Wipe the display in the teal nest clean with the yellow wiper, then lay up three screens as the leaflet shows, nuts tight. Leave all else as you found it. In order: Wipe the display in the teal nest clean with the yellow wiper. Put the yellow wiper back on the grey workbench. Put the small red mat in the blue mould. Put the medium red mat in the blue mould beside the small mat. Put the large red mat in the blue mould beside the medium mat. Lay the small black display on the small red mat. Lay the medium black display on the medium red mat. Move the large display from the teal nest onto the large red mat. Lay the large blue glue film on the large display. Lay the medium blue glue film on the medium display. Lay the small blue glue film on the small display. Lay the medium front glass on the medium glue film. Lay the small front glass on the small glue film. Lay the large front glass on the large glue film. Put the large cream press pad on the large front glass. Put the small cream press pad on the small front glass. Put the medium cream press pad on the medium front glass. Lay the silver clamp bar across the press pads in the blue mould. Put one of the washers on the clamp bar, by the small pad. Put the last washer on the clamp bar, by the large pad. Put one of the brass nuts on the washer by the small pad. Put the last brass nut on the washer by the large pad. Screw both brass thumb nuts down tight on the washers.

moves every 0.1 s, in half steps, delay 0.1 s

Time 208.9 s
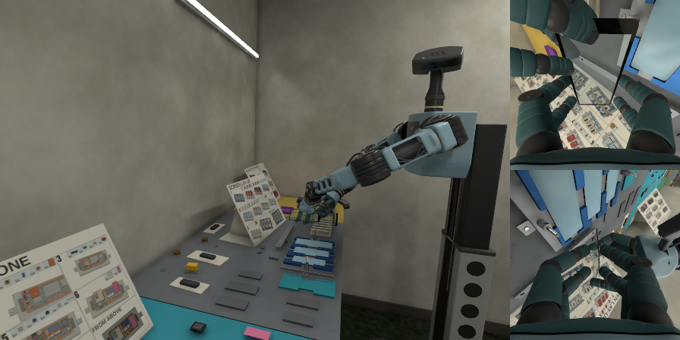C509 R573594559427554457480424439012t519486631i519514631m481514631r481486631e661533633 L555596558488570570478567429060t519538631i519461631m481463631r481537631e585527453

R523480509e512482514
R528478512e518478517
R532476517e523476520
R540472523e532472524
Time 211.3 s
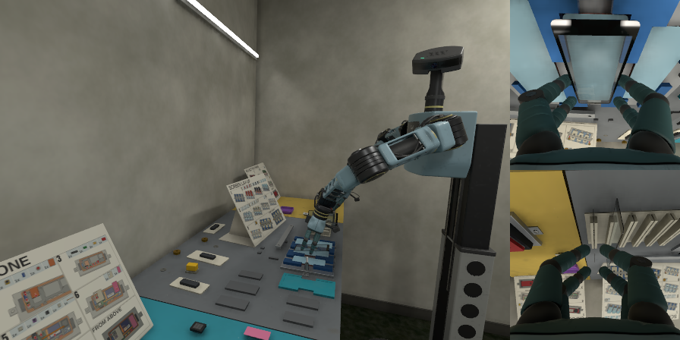C509 R609605624446583514469496405012t519486631i519514631m481514631r481486631e690510646 L557619524472595510469501405060t519538631i519461631m481464631r481537631e584525455

hold
hold
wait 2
R501508498 L502502497500500504500
R501520498 L502506497500500507500
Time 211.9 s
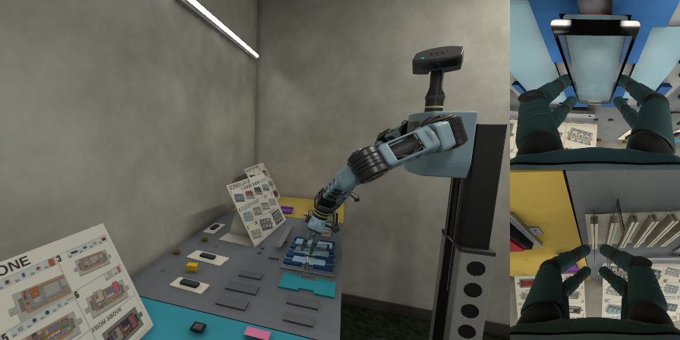C509 R609605625446583515469496405012t519486631i519514631m481514631r481486631e690510646 L557619524471595510469500405060t519538631i519461631m481464631r481537631e584525455

R502536497e472512500 L504512498501500510500
R502546497 L503516499502500508500
R501550498
R501548498 L503508499
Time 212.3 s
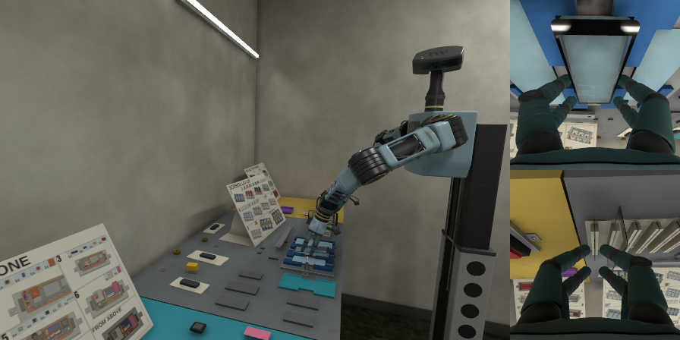C509 R609612625446583515469496405012t519486631i519514631m481514631r481486631e685513645 L557621524467594510469500405060t519538631i519461631m481464631r481537631e585527456

R502540497 L503502499
R502530497t500505500i500495500m500496500r500505500 L500500500
R501520494i500496500 L498500499
R497512494t500505500i500499500m500496500r500505500
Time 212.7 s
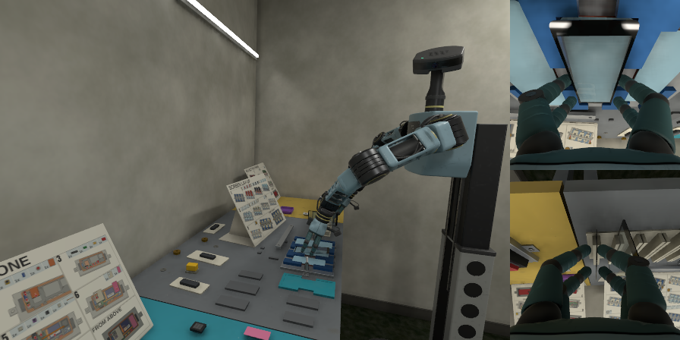C509 R610617625446583514469496405003t519490631i519509631m481511631r481490631e683515645 L557622525467594510469499405060t519538631i519461631m481464631r481537631e585527456

Rt500505500i500502500m500496500r500505500 L495502497
Rt500505500m500496500r500505500
Rt500501500i500499500m500499500r500501500
Rt500502499i500494498m500495498r500504498
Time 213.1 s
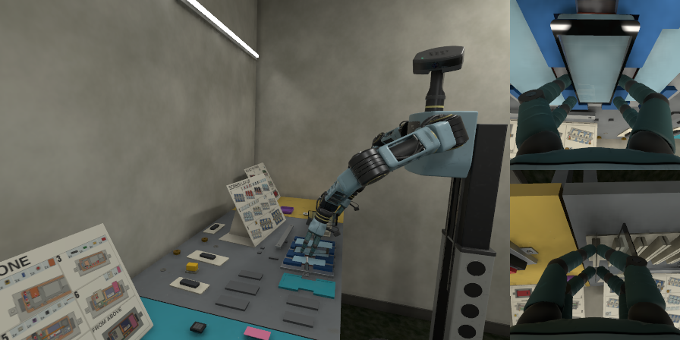C509 R610618625446583513470495405000t519494631i519509631m481509631r481493631e683515645 L557622525467594510469500405060t519538631i519461631m481464631r481537631e585527456

Rt500505497i500489495m500490495r500509495
Rt500507496i500487494m500488494r500511494
Ri500488494
Rm500490495
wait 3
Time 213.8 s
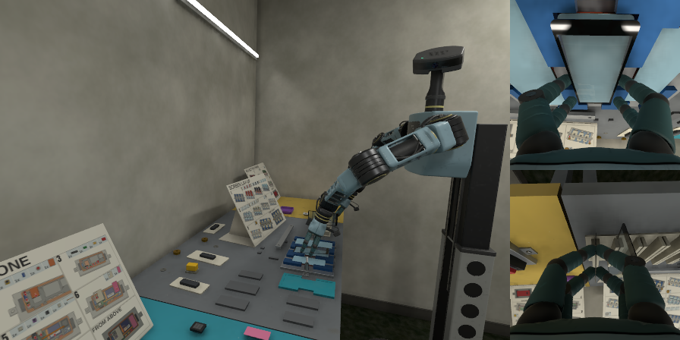C509 R610618625446583513470496405000t519495630i519507631m481507630r481494630e683515645 L556622524467594510469500405060t519538631i519461631m481464631r481537631e585527456

hold
L499500497
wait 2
R498484496 Lt500499500i500501500
R498468496 Lt500499500i500501500
R498438496 Lt500502500i500498500m500498500r500502500
R499414497 Lt500504500i500496500m500496500r500504500
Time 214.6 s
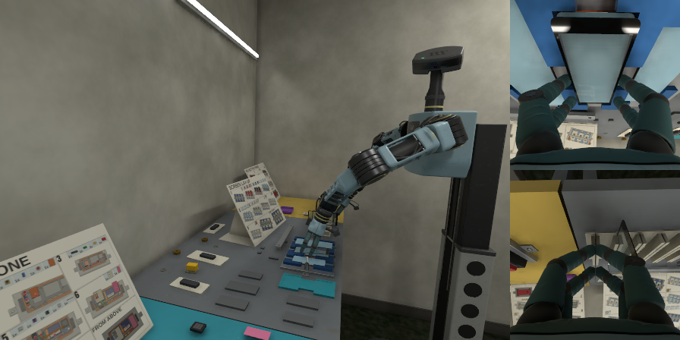C509 R609614625446583514469496405000t519494630i519507631m481507630r481494630e685514645 L556622525467594510469500405061t519538631i519461631m481463631r481537631e585527456

R499400497
R501398498
R501414498 Li500500499m500498500r500502500
R501436498 Li500501500m500498500
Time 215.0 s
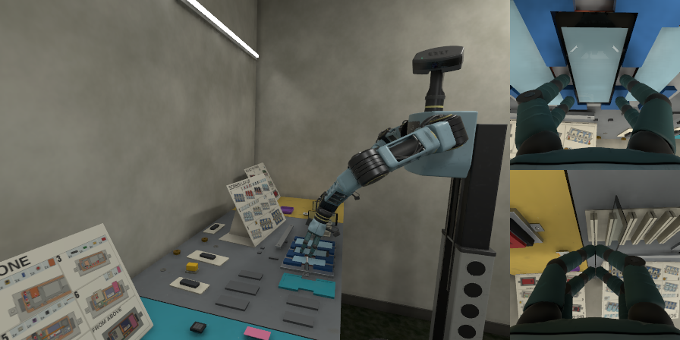C509 R609597625446583515469496405000t519494630i519507631m481507630r481495630e693508645 L556622524467594510469500405067t519542631i519458631m481460631r481541631e585527456

R501462498
hold
Rt500504498i500493496m500495498r500506497
hold
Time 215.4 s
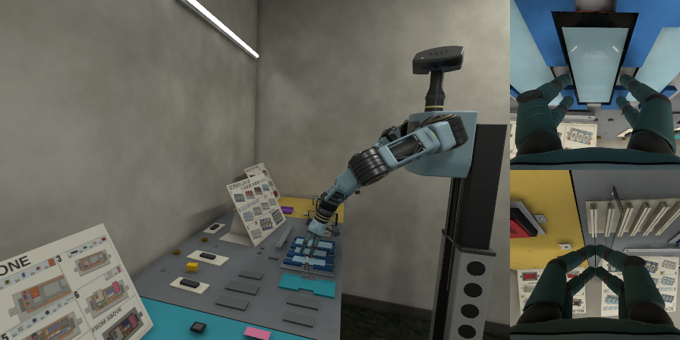C509 R609594625446583515469496405000t519494630i519507630m481507630r481494630e696506645 L556622524467594510469500405067t519542631i519459631m481459631r481541631e585527456

hold
R494498487496500502500 L501486498
R486498473491500504500 L501470498502500501500t500499500i500502500m500502500r500498500
R470498448483500506500 L501442498508500498500t500498500i500503500m500503500
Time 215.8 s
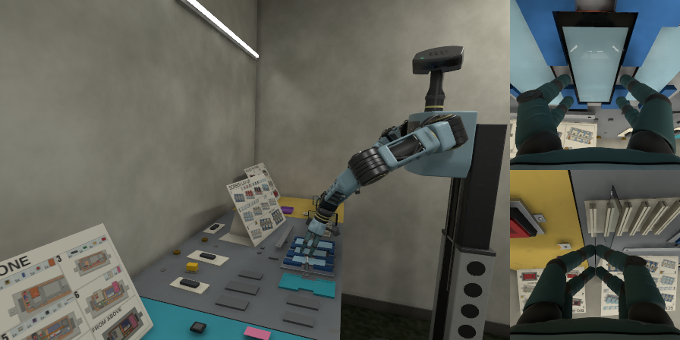C509 R608594623445583513469494405000t519494630i519507630m481507630r481494630e695506645 L556620524467594511469500405066t519542631i519459631m481459631r481541631e585526455

R457500423474500508500 L502416497516500496500t500499500i500501500m500501500r500499500e493452449
R444500402468500511500e432516504 L500392500526500492500t500499500
R438500392462500513500e423518501 L499382506534500490500
R434498387460500513500t500505498i500490496m500493497r500508497 L499388530543500486500
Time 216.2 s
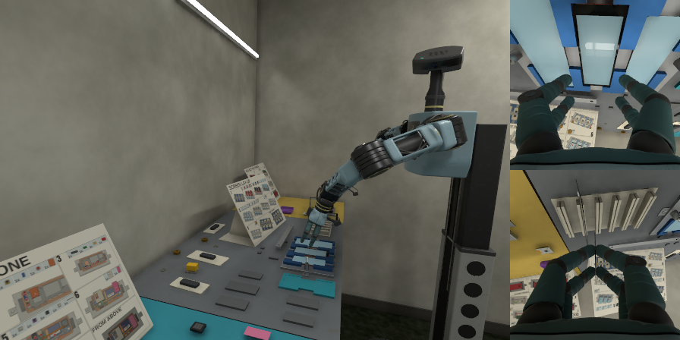C509 R600594610441581500469478408000t519494630i519507630m481507630r481494630e686509646 L556605525470593521469512406064t519540631i519460631m481460631r481540631e584518446

R435498385460500513500t500506497i500489495m500491496r500509495 L501404554551500484500
R434500384459500515500t500507497i500488495r500510495 L500424583557500482500
R434500384459500515500 L499444599560500482500
R434502384459498515500 L498460601557500482500
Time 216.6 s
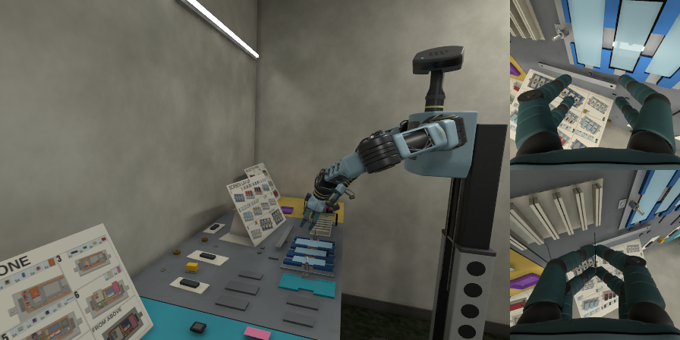C509 R589594591435574483471456415000t519494630i519507630m481507630r481495630e674515644 L556592536478585547472541413064t519540631i519460631m481460631r481540631e585516442

R434502384459498515500 L500470591550500486500
R435502385459498515500 L500478567538500490500
R437500386460500513500 L501484545527500493500
R443500399464500514500 L502492524
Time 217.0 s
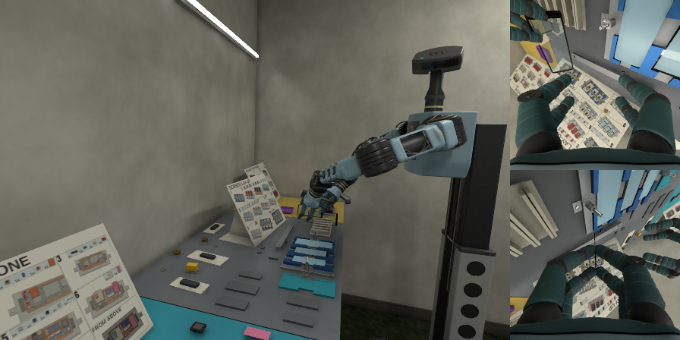C509 R578595572430564467476436427000t519494630i519507630m481507630r481495630e664525639 L556588549484574565476561425064t519540631i519460631m481460631r481540631e585519444

R451500413470500512500 L503496511
R466500436476500509500 L502498504
R477500456483500506500
R488500477
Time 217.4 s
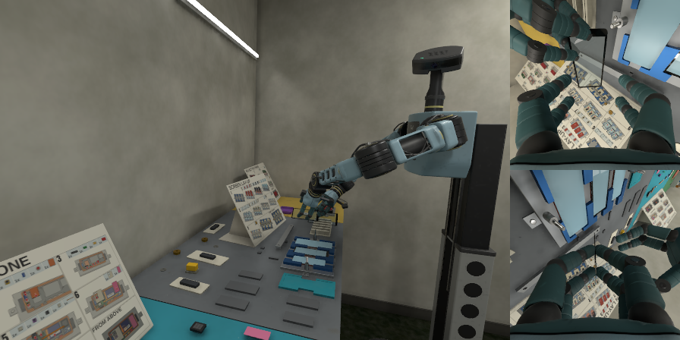C509 R570595559427554458479424438000t519494630i519507630m481507630r481495630e660533633 L556587551484572568476564427064t519540631i519460631m481460631r481540631e585520445

Rt500505498i500491496m500492497r500507497
Rt500504499i500493497m500494498r500505498
hold
hold
Ri500492496
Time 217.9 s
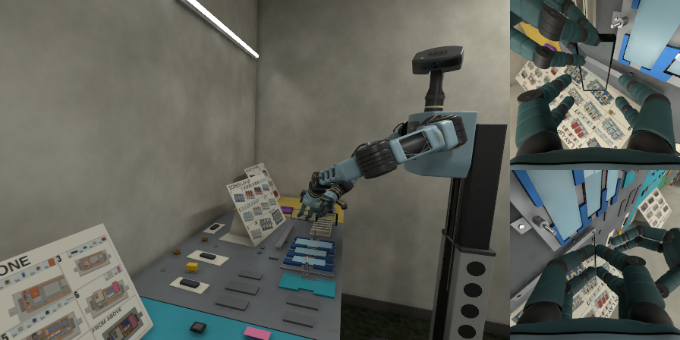C509 R570595559427553457480423439000t519494631i519507630m481507631r481494630e660535632 L556588551484572568476564427064t519540631i519460631m481460631r481540631e585520445

hold
hold
R503498499
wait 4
L506498501
hold
hold
hold
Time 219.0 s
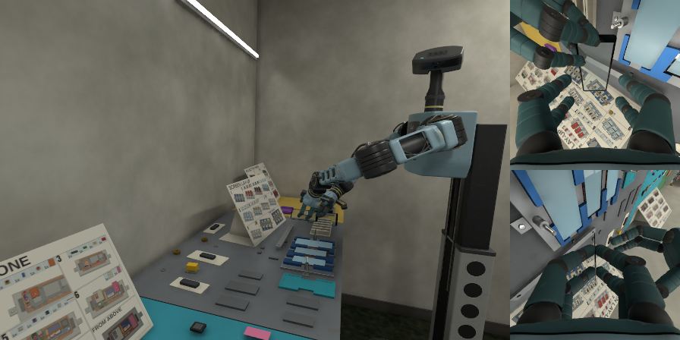C509 R570595559427553457480423439000t519494631i519507630m481507631r481494630e660535632 L556587551484572568476564427064t519540631i519460631m481460631r481540631e585520445

hold
L498508508503500499500
L492518518504502498500
L489530531504502498500
L489536538504502498500
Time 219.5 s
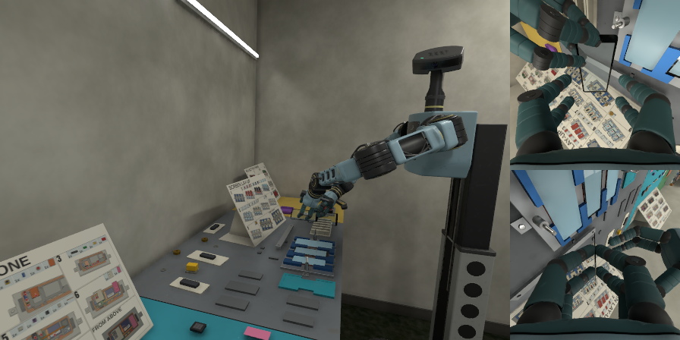C509 R570595559427553457480423439000t519494631i519507630m481507631r481494630e660535632 L556589553486571569476565428064t519540631i519460631m481460631r481540631e585521448

L496536535
L501528526
L505518515502500501500
hold
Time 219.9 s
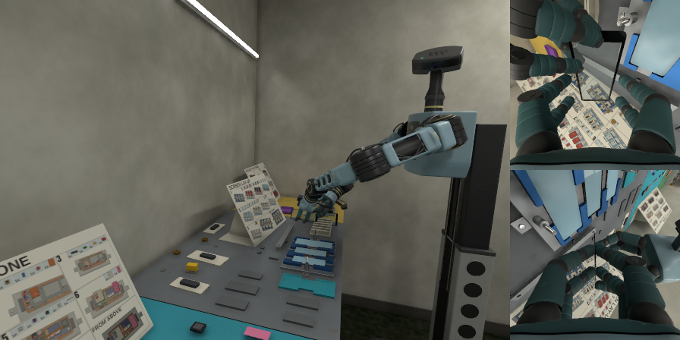C509 R570595559427553457480423439000t519494631i519507630m481507631r481494630e660535632 L555595558487570570476566429064t519540631i519460631m481460631r481540631e585525454

hold
hold
hold
Lt500495500i500505500m500505500r500495500
hold
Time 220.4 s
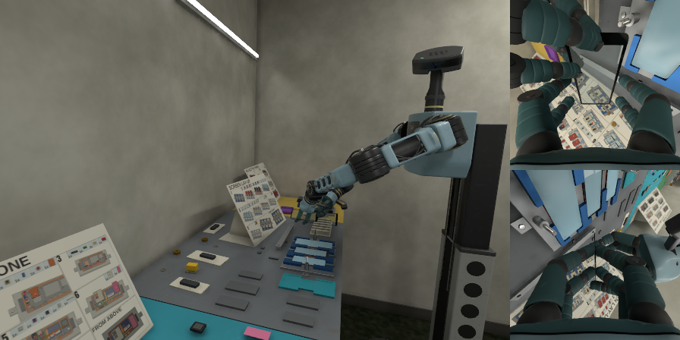C509 R570595559427553457480423439000t519494631i519507630m481507631r481494630e660535632 L555596559486570570476566429063t519540631i519460631m481460631r481540631e585525454

L503498499t500495500i500505500m500505500r500495500
Lt500496500i500505500m500505500r500495500
Lt500499500i500502500m500502500r500498500
Lt500498500i500502500m500502500r500498500
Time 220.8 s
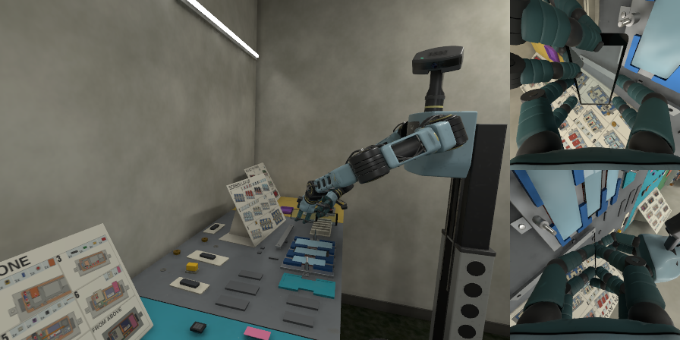C509 R570595559427553457480423439000t519494631i519507630m481507631r481494630e660535632 L555596559486570570476566429053t519535631i519466631m481466631r481534631e585525454

Rt500505497
Li500502500
Lm500501500
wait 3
Rt500502499i500496499m500497499r500503499
Rt500501500i500501500m500499500r500499500
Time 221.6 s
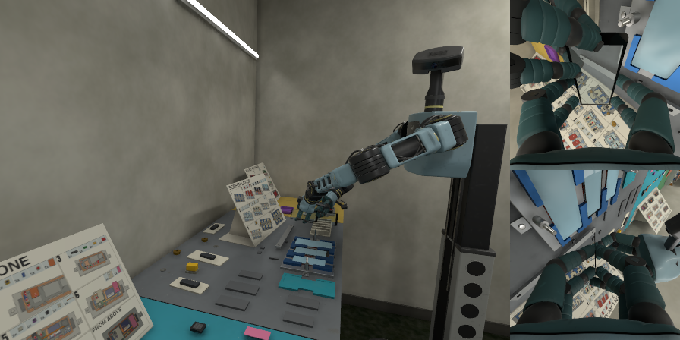C509 R570595559427553457480423439000t519493630i519507631m481508631r481494630e660535632 L555596559486570570476566429052t519534631i519466631m481467631r481533631e585525454

Rt500498500i500502500m500502500r500498500
Rt500496500i500504500m500504500r500496500
Rt500495500i500504500m500505500r500496500 Lt500498500
Rr500496500
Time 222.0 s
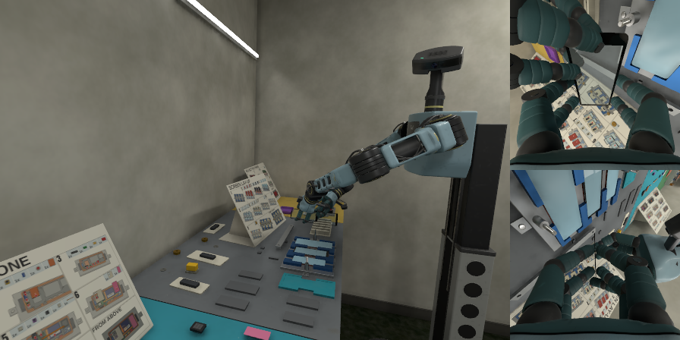C509 R570595559427553457480423439005t519490630i519511631m481511631r481490631e660535632 L555596559486570570476566429052t519534631i519466631m481467631r481533631e585525454

Rt500497500r500497500
Ri500502500r500497500
Rm500501500
hold
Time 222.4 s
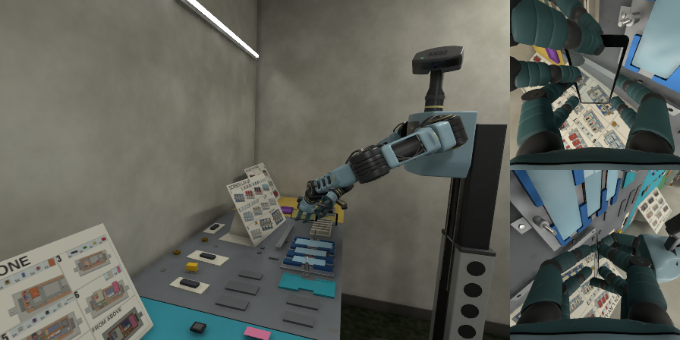C509 R570595559427553457480423439010t519487630i519513631m481513631r481487631e660535632 L555596559486570570476566429052t519534631i519466631m481467631r481533631e585525454

Rt500499500
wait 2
R504494500
R509488501
R516484505
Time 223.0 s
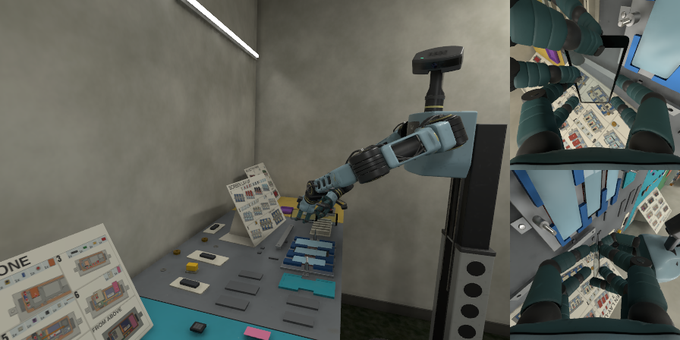C509 R570594559427553457480423439011t519486630i519514631m481514631r481486631e660534632 L555596559486570570476566429052t519534631i519466631m481467631r481533631e585525454

R523480509e511482516
R530478513e518478520 L503498499e497494505
R534476518
R541472524502500501500
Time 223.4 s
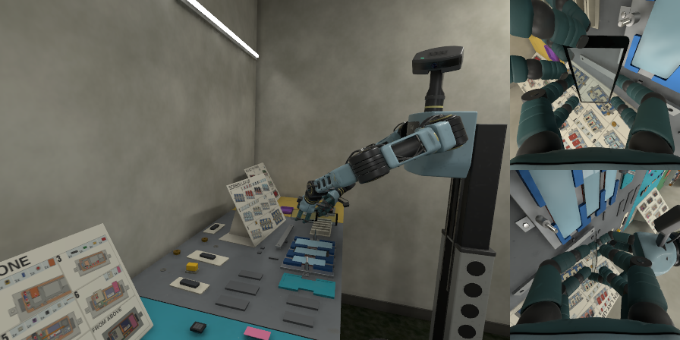C509 R574591561427553457480423439011t519486630i519514631m481514631r481486631e663531635 L555595559486570570476567429052t519534631i519466631m481467631r481533631e584524454

R551468535505500499500 L502498497
R561476557517500494500 L502500485495500501500
R567486579532500489500 L500502468489500503500
R569498599543500486500 L499506439476500505500
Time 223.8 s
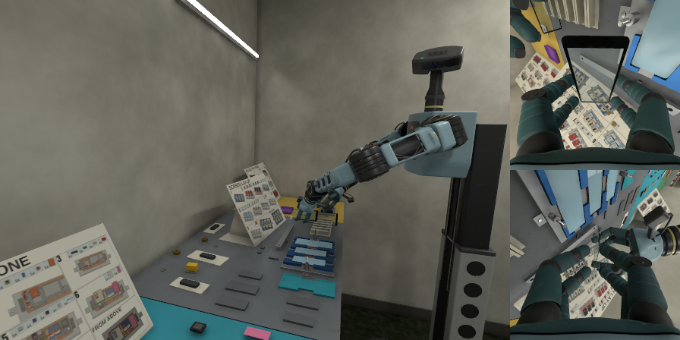C509 R583587569428558462478429433011t519486630i519514631m481514631r481486631e671524641 L554596557486571569476565428052t519534631i519466631m481467631r481533631e584524453

R572506610551500484500 L497510410465502507500
R574510615555500481500 L494514385455502509500
R574510615556500480500 L493516370450502510500
R574510615557500478500 L492518363447502511500e503462455
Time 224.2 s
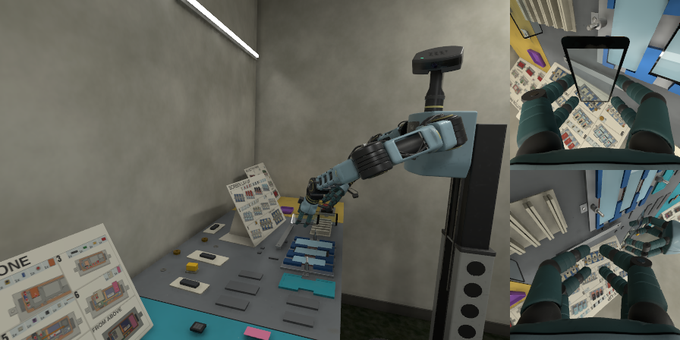C509 R593588585433571478473449418012t519486630i519514631m481514631r481486631e680514645 L554598543484582555473550418052t519534631i519466631m481467631r481533631e585519446

R574514615557500478500 L493518361446502512500e503464463
R571520612556500480500 L492518363446502512500e504464465
R566530604552500482500 L493522366447502511500
R552548582540500487500 L494540380453502509500
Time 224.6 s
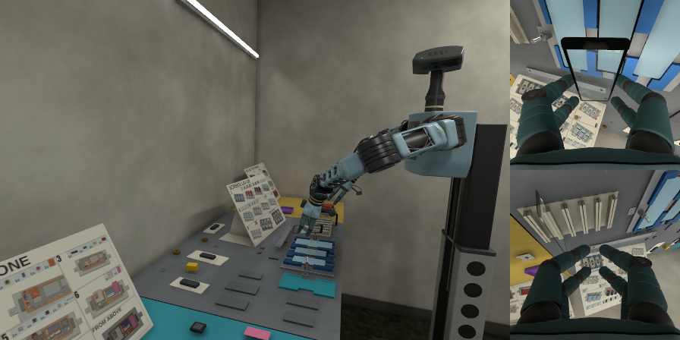C509 R606592606442581504469483406012t519486630i519514631m481514631r481486631e690509646 L552602518477594527469519407052t519534631i519466631m481467631r481533631e586514439

R536562556529500489500 L493558401461502507500
R520562533 L496576432472500504500
R510548515 L497582461
R504528505 L500570481492500502500
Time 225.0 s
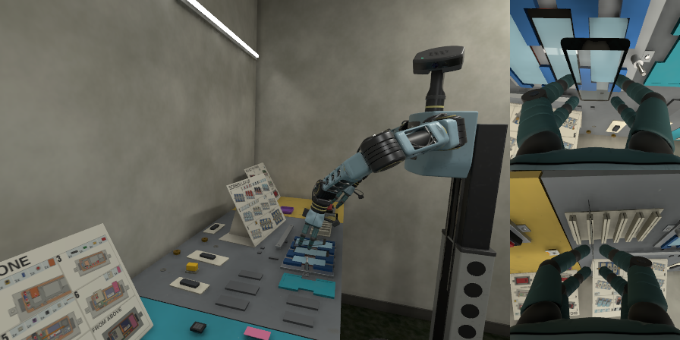C509 R610600614446583514469496405012t519486630i519514631m481514631r481486631e689511645 L551611506475596511468503405052t519534631i519466631m481467631r481533631e586516440

L502552492
L502530497
hold
hold
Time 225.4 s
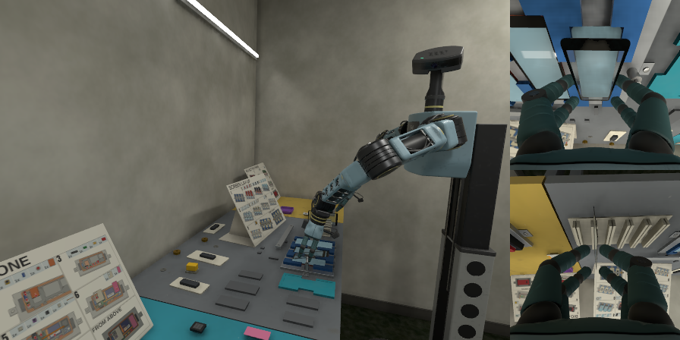C509 R610603614446583515469496405012t519486630i519514631m481514631r481486631e688512645 L551619505474596509468500405052t519534631i519466631m481467631r481533631e586520442

hold
hold
hold
hold
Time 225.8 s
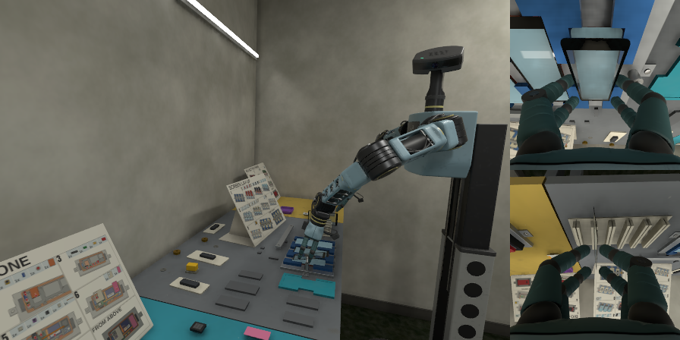C509 R610603614446583515469496405012t519486630i519514631m481514631r481486631e688512645 L551619505474596509468500405052t519534631i519466631m481467631r481533631e586520442

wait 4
L501498498
L499498497
hold
hold
hold
L503500499501500503500
L504500498501500505500
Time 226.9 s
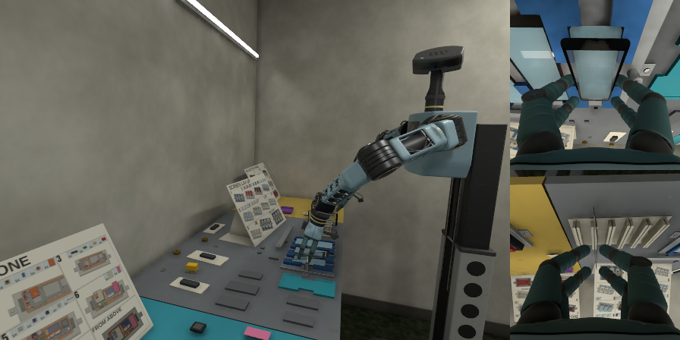C509 R610603614446583515469496405012t519486630i519514631m481514631r481486631e688512645 L550619505474596509468500405052t519534631i519466631m481467631r481533631e586520442

L504502498503500511500
L505502496504500514500
L504502498505500515500
hold
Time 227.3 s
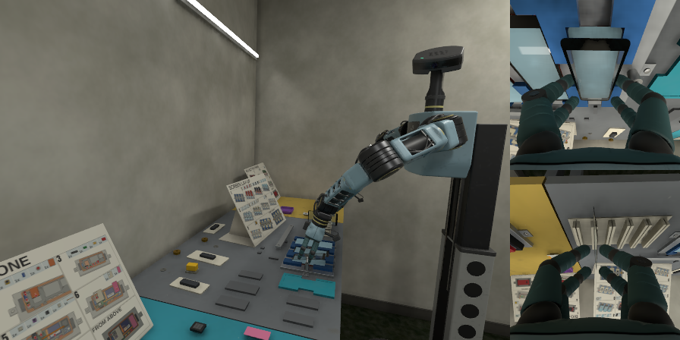C509 R610603614446583515469496405012t519486630i519514631m481514631r481486631e688512645 L551620504468594511468500405052t519534631i519466631m481467631r481533631e587521440

L504500498503500506500
hold
hold
L503498499
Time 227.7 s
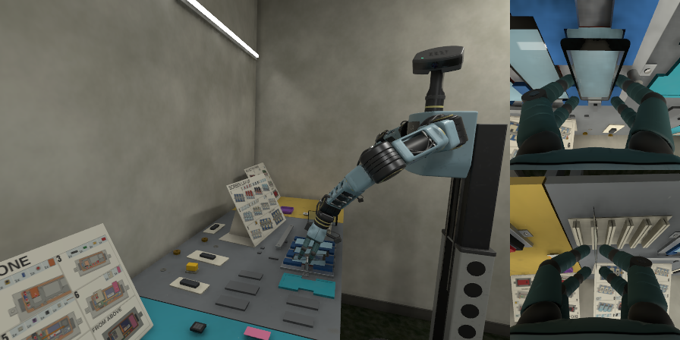C509 R610603614446583515469496405012t519486630i519514631m481514631r481486631e688512645 L551620504465593512468500405052t519534631i519466631m481467631r481533631e588521440

hold
hold
hold
R500512496e479502499 L501504498
